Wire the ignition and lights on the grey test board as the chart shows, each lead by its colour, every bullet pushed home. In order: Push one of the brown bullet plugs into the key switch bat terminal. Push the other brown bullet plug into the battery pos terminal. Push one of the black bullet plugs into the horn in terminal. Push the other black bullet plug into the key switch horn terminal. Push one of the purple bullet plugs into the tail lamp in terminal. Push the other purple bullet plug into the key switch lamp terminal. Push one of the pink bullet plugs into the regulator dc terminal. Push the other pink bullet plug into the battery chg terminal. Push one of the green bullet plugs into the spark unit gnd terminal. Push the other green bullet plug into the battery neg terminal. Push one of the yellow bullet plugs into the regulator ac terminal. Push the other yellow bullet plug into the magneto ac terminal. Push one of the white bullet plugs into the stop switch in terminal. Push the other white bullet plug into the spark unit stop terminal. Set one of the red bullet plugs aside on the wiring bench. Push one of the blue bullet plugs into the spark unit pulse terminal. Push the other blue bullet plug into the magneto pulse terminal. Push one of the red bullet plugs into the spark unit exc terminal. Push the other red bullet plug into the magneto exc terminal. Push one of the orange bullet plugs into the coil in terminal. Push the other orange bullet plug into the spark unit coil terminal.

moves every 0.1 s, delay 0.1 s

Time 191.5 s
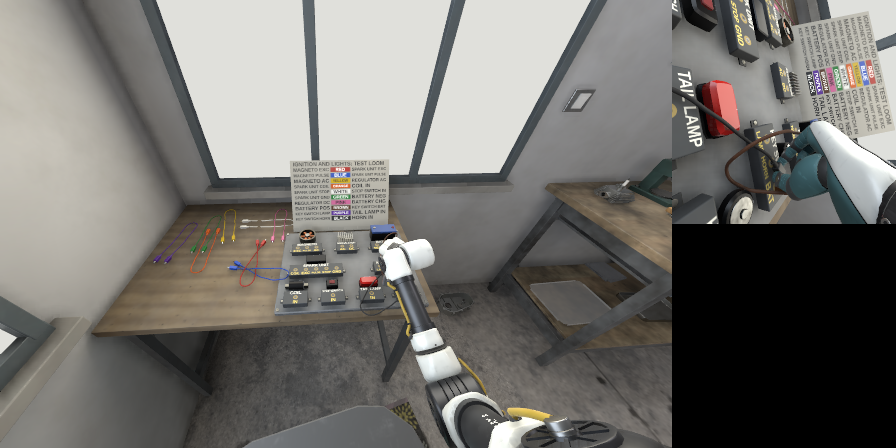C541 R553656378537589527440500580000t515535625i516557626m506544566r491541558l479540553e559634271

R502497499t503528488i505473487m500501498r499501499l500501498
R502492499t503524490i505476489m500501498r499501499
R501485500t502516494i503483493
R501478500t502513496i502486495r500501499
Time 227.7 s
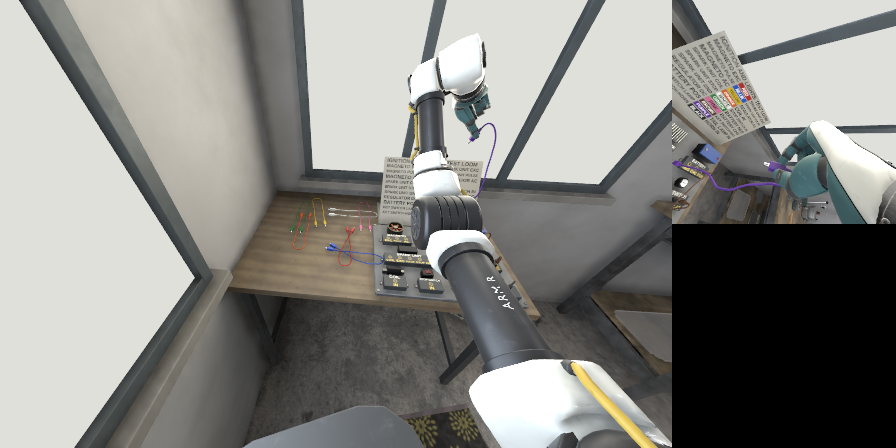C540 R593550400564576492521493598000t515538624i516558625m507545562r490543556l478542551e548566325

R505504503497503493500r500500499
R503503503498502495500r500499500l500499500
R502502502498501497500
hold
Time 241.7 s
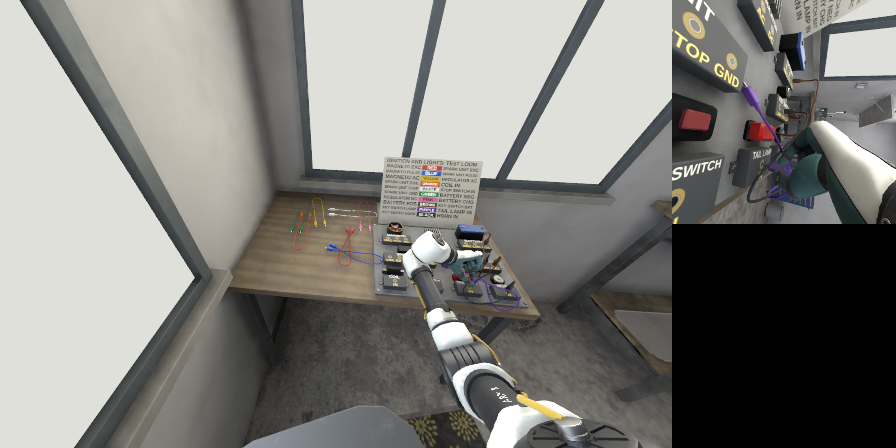C540 R611652357554568450571495570000t515536624i516558625m507545562r490543555l478542551e565626286

hold
hold
R501501502
hold
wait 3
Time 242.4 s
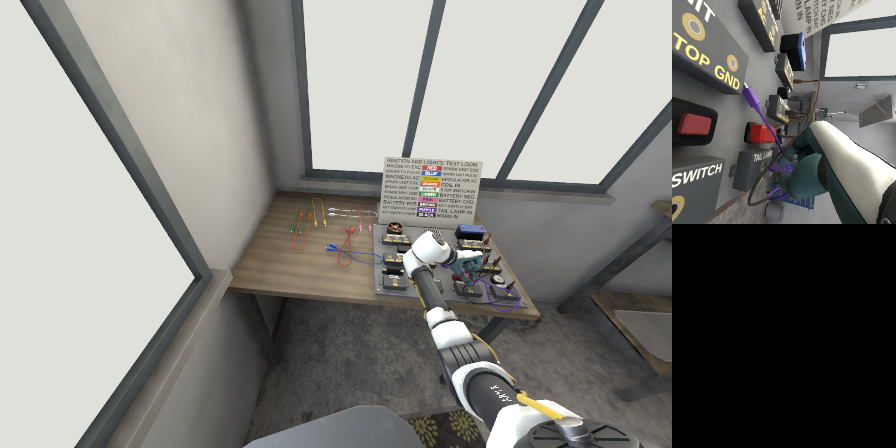C540 R611652357554568450571495570000t515536624i516558625m507545562r490543555l478542551e565626286

hold
hold
R501501501
R501501500
R501501499
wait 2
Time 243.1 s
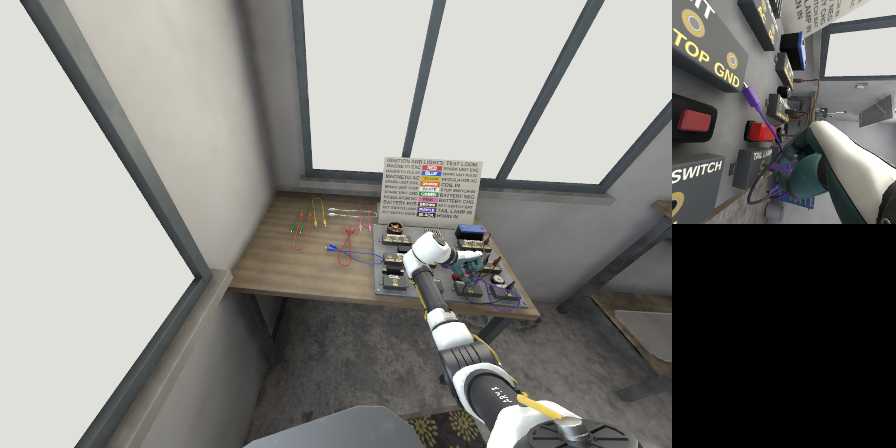C540 R611652356554568450571495570000t515536624i516558625m507545562r490543555l478542551e566626286

R500500501
hold
R501501502
R501502502
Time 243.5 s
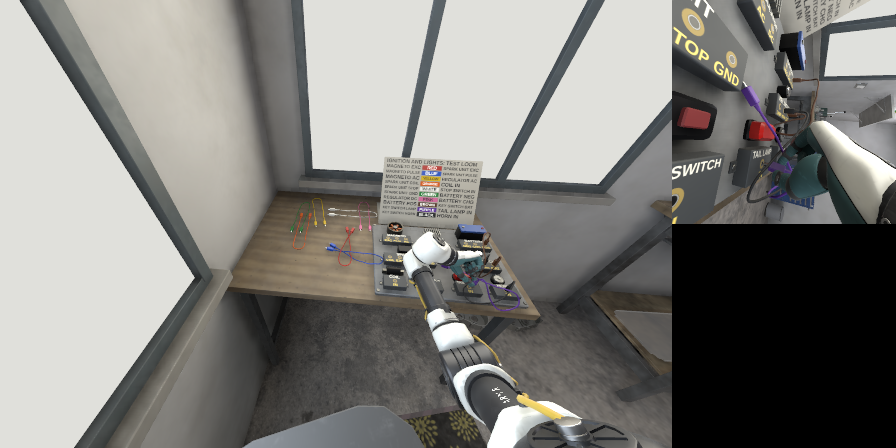C540 R611652356554568450571495570000t515536624i516558625m507545562r490543555l478542551e566626285

hold
R501502502
R501503502
R501504502
R500504503t501512496i502489496
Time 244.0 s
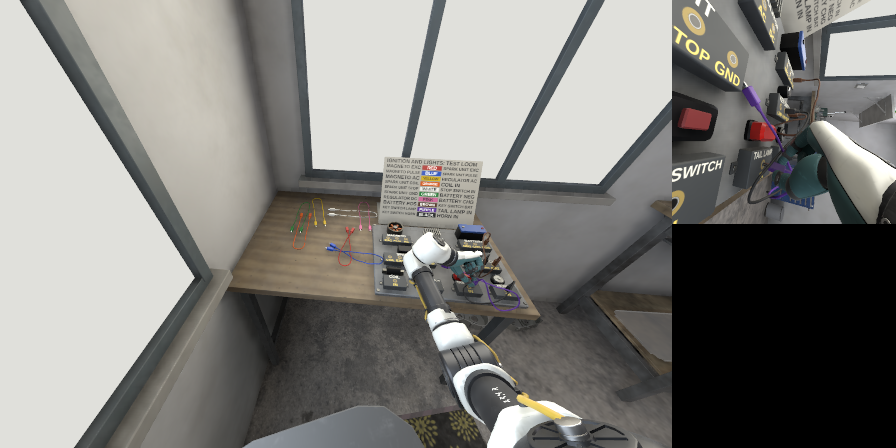C540 R611652356554568450571495570000t516536624i516558625m507545562r490543555l478542551e566626285

R499504504
R498504504
R498504504
Rt502514496i502487496
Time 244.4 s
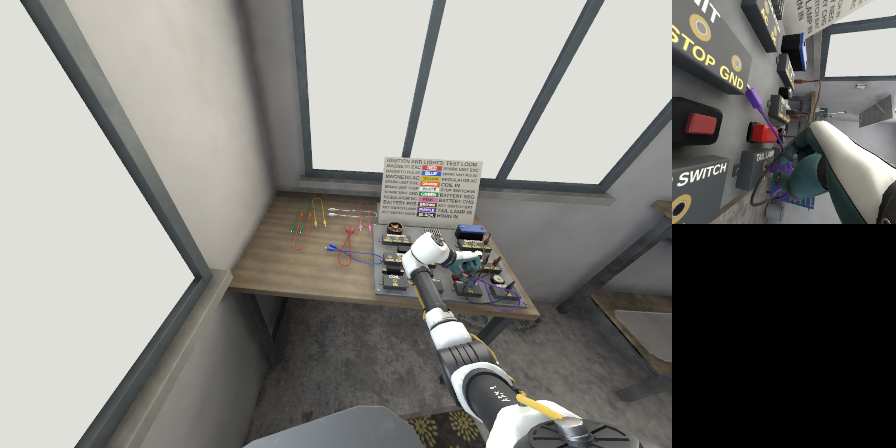C540 R611653357554568450571495570000t514536624i516558625m507545562r490543555l478542551e565626286

Rt503516494i503484494
Rt503518494i503482493
Rt503520492i503479491
Rt504522491i504477490
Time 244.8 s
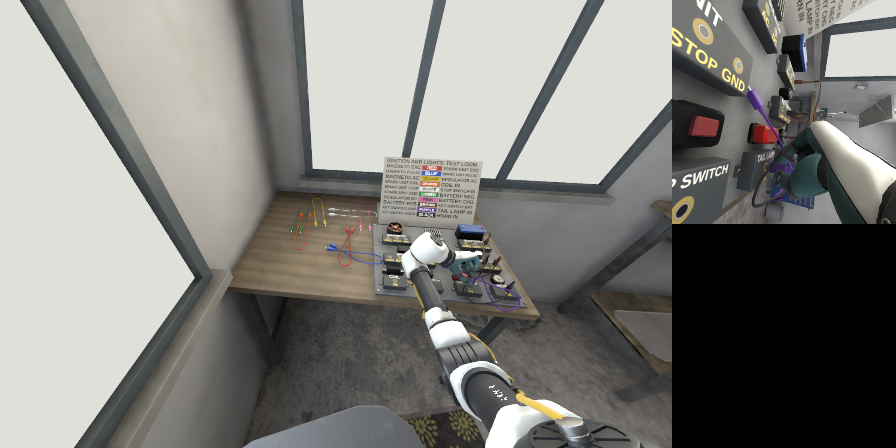C540 R610653357554568450571495570000t514537624i516559625m507545562r490543555l478542551e564626286

Rt504523490i504476489
hold
R500503501
R500504501
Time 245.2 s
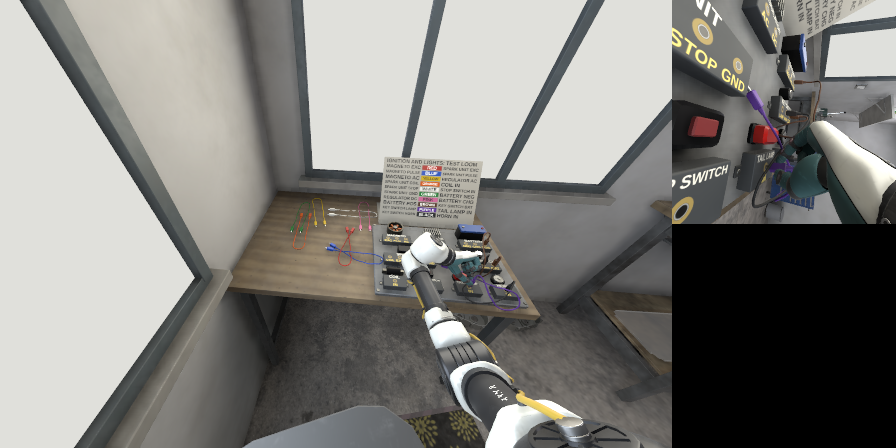C540 R610653358554568451571495570000t514539623i520559626m507545562r490543555l478542551e564626286

R499505501
R499505500
hold
R500505500499500501500
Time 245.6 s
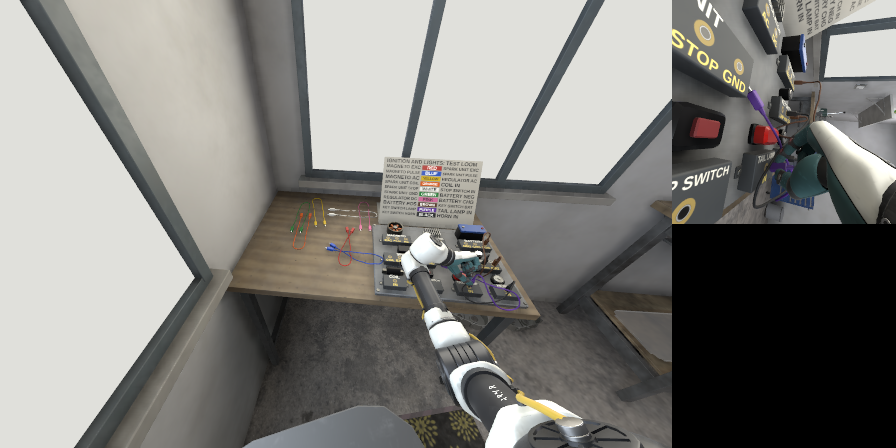C540 R610653358554568451571494571000t513539623i520559626m507545562r490543555l478542551e564626286

hold
hold
R498505498t505524490i501472487
R496507496t505526488i501470485
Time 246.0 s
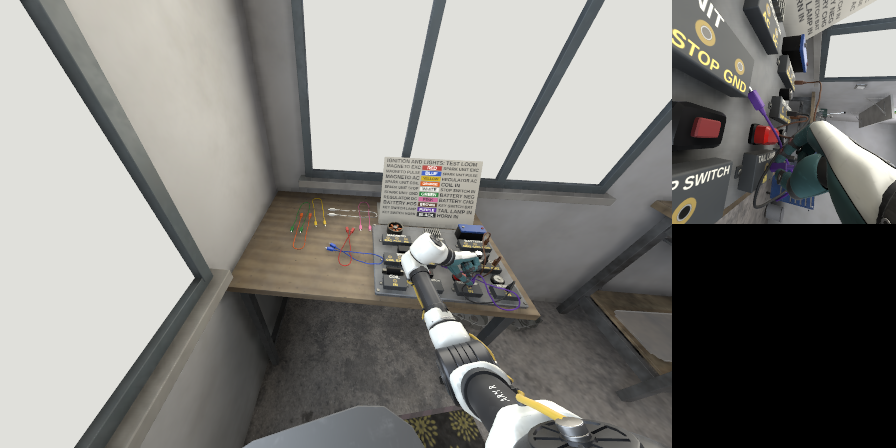C540 R610653358554568451571495571000t513539623i520559626m507545562r490543555l478542551e564626286

R497508496
R498508497t506527487
Ri505469485
hold
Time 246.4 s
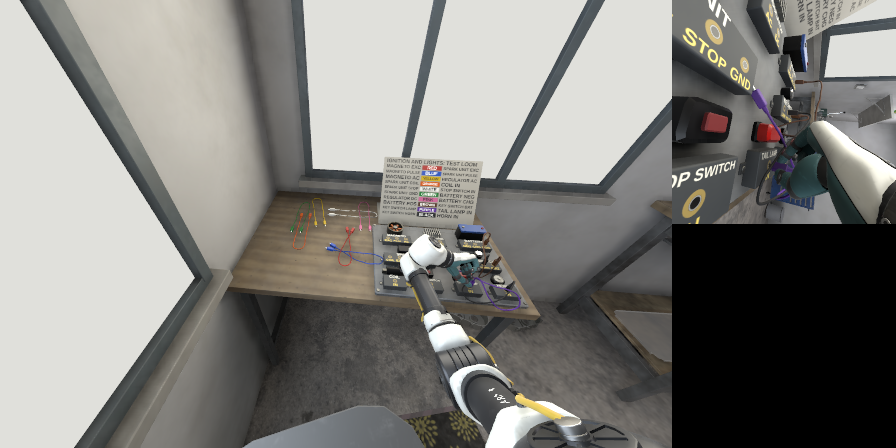C540 R609654357555568451570494571000t513539623i516559626m507545562r490543555l478542551e564627285

R500507499
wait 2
R500506499t505526488i505470486
R500505500t505525489i505471487
R500504500t505524489i505472487
R501502501t505524490
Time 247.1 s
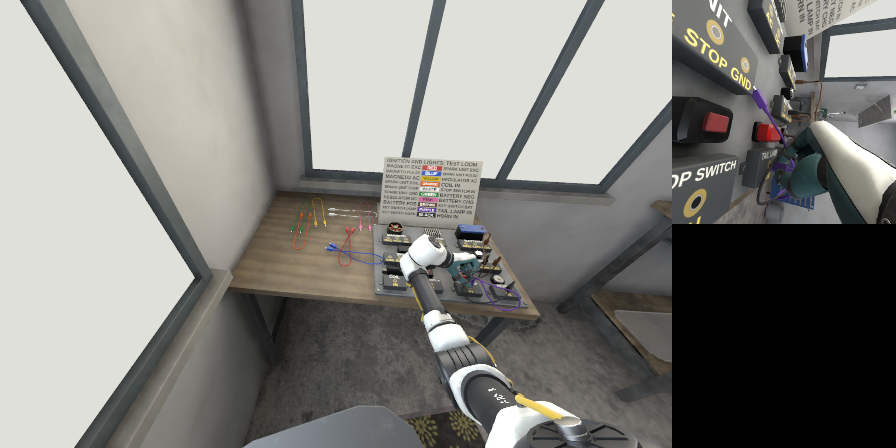C540 R609654357555568451571494571000t513539623i516560626m507545562r490543555l478542551e564627285

R501500501t504523490i505473488
R501499502
R500498502
R499497502
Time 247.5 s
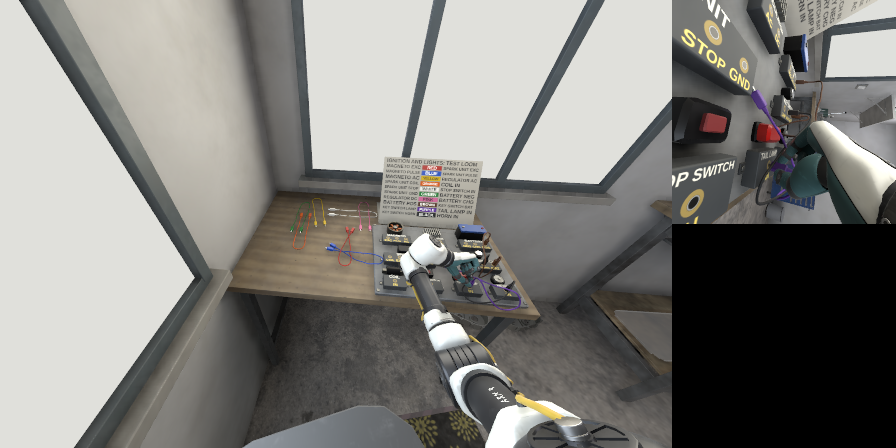C540 R609654357554568451571495571000t514538624i516559626m507545562r490543555l478542551e564626285

R496496504
R492497506
R489497507i505474489
R488499507t503523491
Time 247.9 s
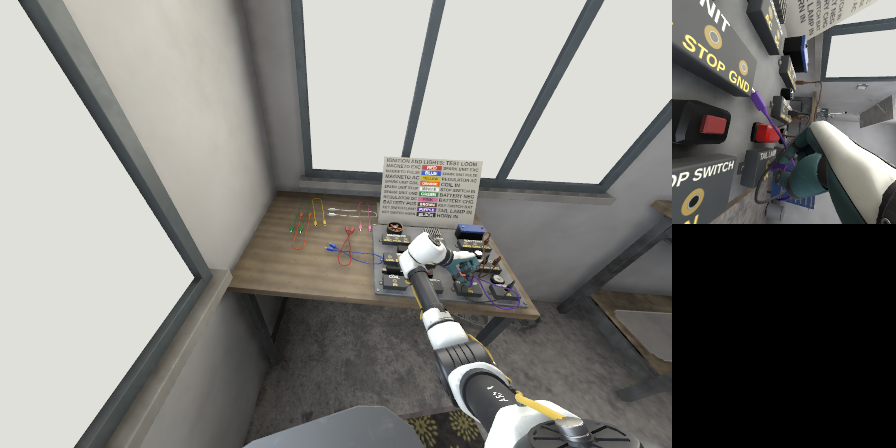C540 R608653357554568450571496571000t515538624i516559626m507545562r490543555l478542551e563626286

R490501507t502516494i503481493
R491501507t502510497i502487496
R494501506
R498500504
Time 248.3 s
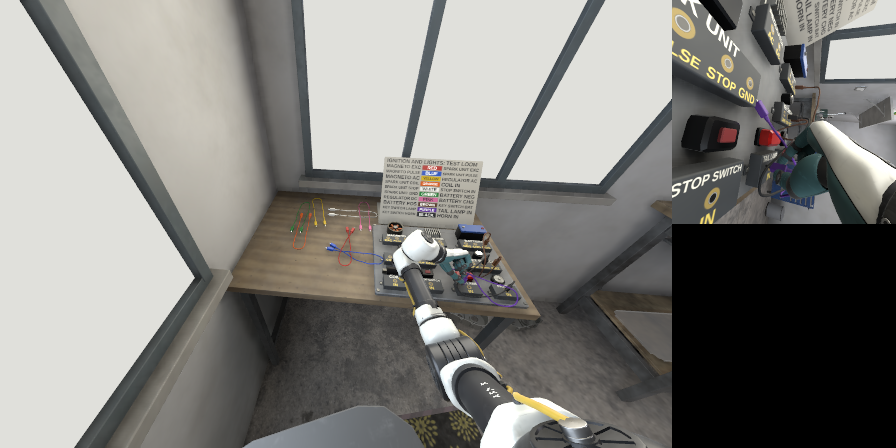C540 R604652359554568450571496571000t514537624i516559626m507545562r490543555l478542551e559626288

R505500500
R511499496
R516499494
R516499495
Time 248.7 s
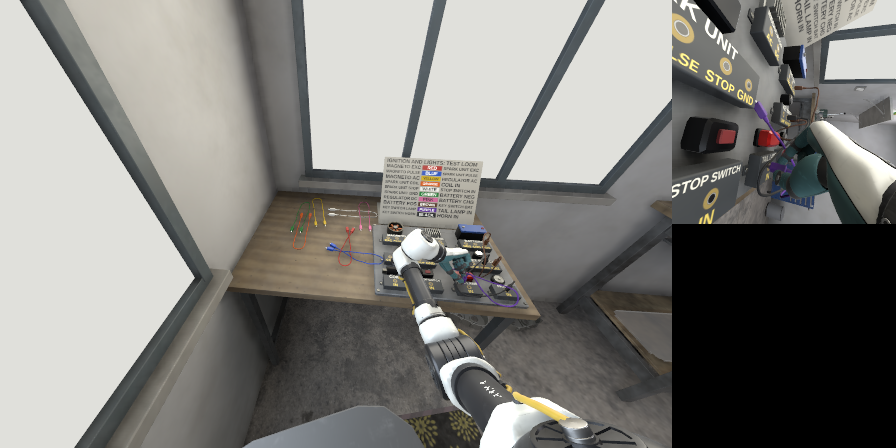C540 R605652359554568450571496571000t515537624i516559626m507545562r490543555l478542551e560626288

R513500496
R509501498
R505501500
hold
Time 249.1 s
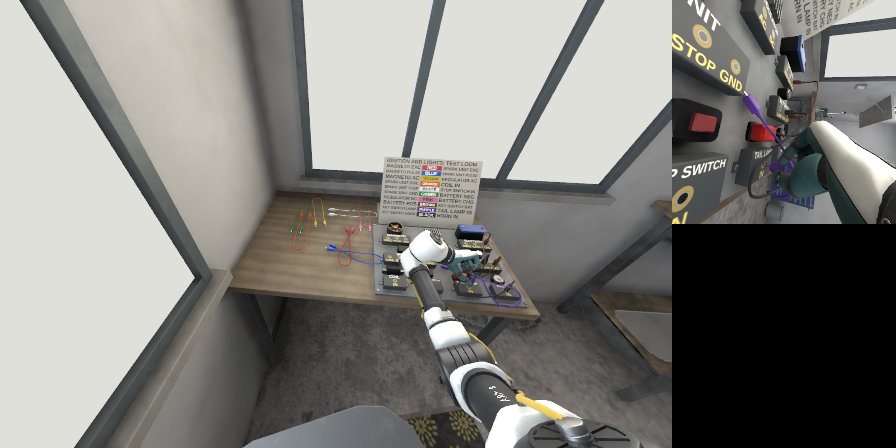C540 R609651357554568450571496571000t515537624i516559626m507545562r490543555l478542551e564626286

R501501501
hold
hold
hold
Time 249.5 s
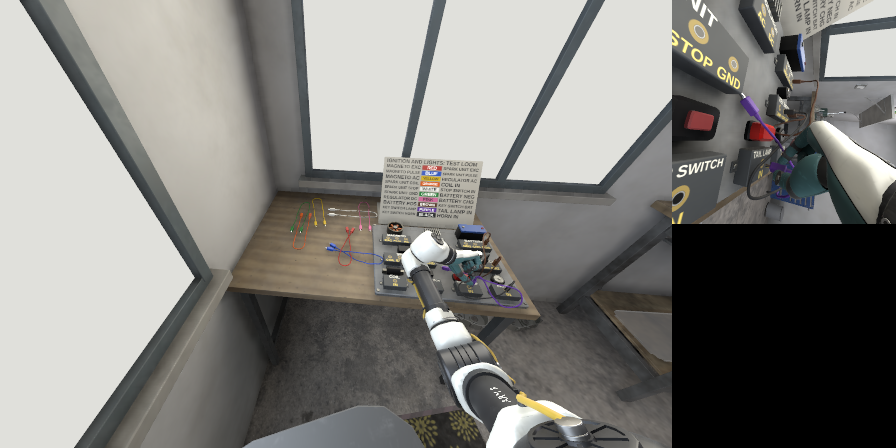C540 R610651357554568450571496571000t515537624i516559626m507545562r490543555l478542551e565626286

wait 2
R501502503
R501504504
R501505504
R501506504
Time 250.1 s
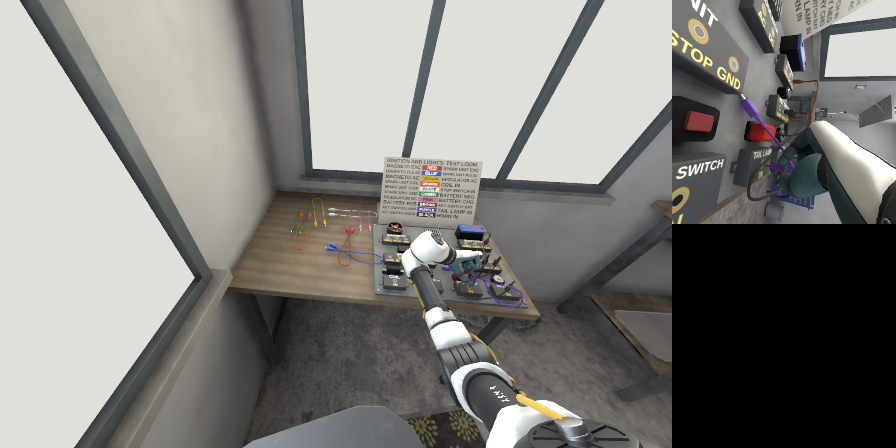C540 R610651357554568450571496570000t515537624i516559626m507545562r490543555l478542551e565626286

R501505503
R501504502
R501503502
hold
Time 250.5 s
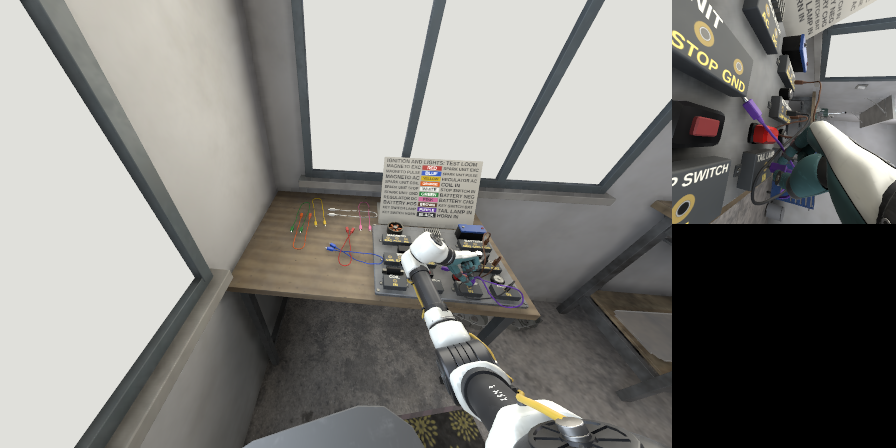C540 R610653357554568450571495570000t514537624i516559626m507545562r490543555l478542551e564626286

Rt502513496i502486495
Rt503516495i503483494
Rt503518494i503481493
R501502501t503521492i504478491
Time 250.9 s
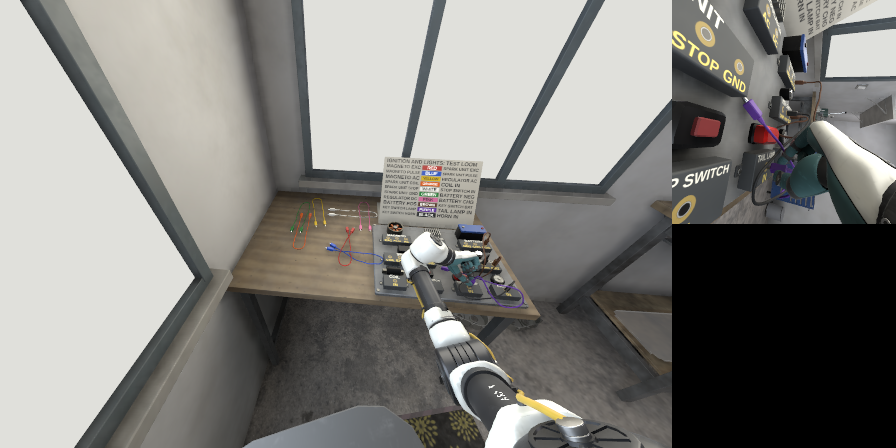C540 R610653358554568450571496570000t514537624i516559626m507545562r490543555l478542551e564626287

R501504501t504524490i505475489
R501505500t504525490
R501505500
R500505500i505474488
